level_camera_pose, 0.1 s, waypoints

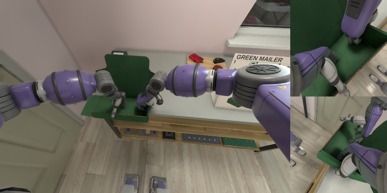R 14 557 304, 29 96 -3, -95 29 10, 17, tips 15 32 123, 23 64 124, 6 64 123, -10 42 59. L -143 543 287, -14 88 -45, -28 -47 -84, 96, tips 15 19 120, 22 -95 127, 6 -97 125, -10 -40 66. Base. Head 5 55. Camera 1383, 0 82 57, 100 0 0
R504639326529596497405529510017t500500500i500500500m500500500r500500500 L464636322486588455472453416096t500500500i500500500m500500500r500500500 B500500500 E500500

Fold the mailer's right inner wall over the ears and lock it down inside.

R504641326531595497405531510000t502527489i499488497m500488496 L463639320484586451473448419096t500495502i501496500m501494500 E499500
